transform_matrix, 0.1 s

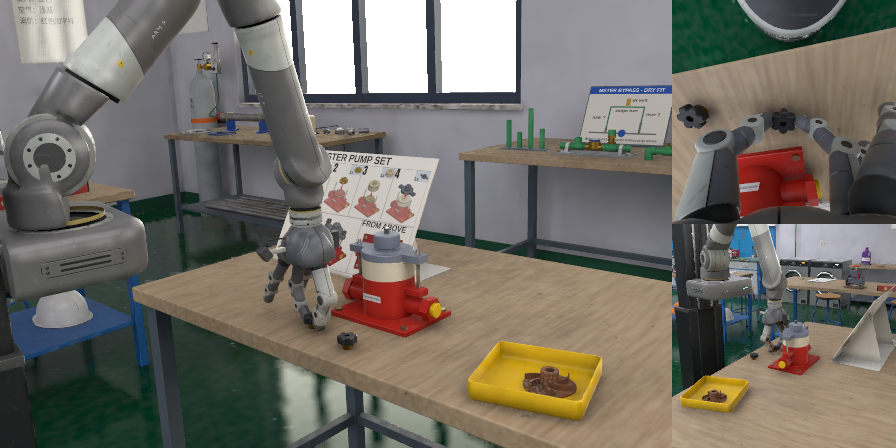R 469 -36 26, 0 0 -100, 5 100 0, 26, tips 0 -26 176, 30 121 160, 0 23 177, -30 117 163. Base. Camera -169 -1080 484, 54 81 -23, 82 -57 -5
matrix: -0.999 0.048 0.001 0.469 0.048 0.999 0.001 -0.036 -0.001 0.001 -1.000 0.026; gripper: 0.026; thumb: 0.000 -0.026 0.176; index: 0.030 0.121 0.160; middle: 0.000 0.023 0.177; ring: -0.030 0.117 0.163
base: 0.000 0.000 0.000

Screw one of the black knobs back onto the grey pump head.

matrix: -0.999 0.048 0.001 0.469 0.048 0.999 0.001 -0.036 -0.001 0.001 -1.000 0.028; gripper: 0.010; thumb: 0.000 -0.020 0.174; index: 0.030 0.113 0.166; middle: 0.000 0.012 0.174; ring: -0.030 0.111 0.168
